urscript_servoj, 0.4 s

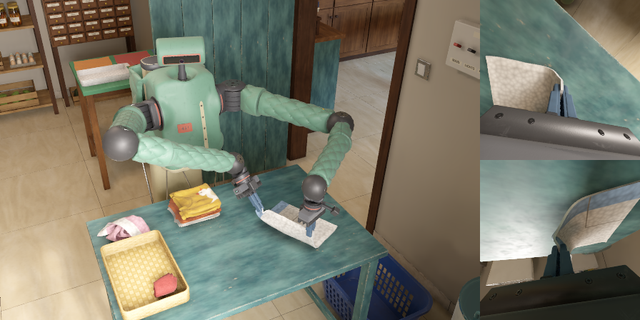R joints 113 24 -120 130 -134 63 -76, 650 56 93, 63 23 -75, -34 94 0, 3. L joints 88 34 -87 88 88 -91 -107, 875 139 98, 0 0 -100, 34 -94 0, 3. Torso joints 563. Base. Camera 1937 -736 1282, -74 40 -54, 48 87 -1
servoj([1.9698, 0.4123, -2.1018, 2.2675, -2.3461, 1.0931, -1.3313]) # right
rq_move(248) # right
servoj([1.5426, 0.6002, -1.5228, 1.5356, 1.5387, -1.5969, -1.8635]) # left
rq_move(248) # left
set_torso([0.563])
set_base([0.000, 0.000, 0.0000])

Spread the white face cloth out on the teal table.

servoj([1.9781, 0.3873, -2.1102, 2.2647, -2.3394, 1.1229, -1.3385]) # right
rq_move(249) # right
servoj([1.5295, 0.6164, -1.5079, 1.5476, 1.5425, -1.5696, -1.8679]) # left
rq_move(254) # left
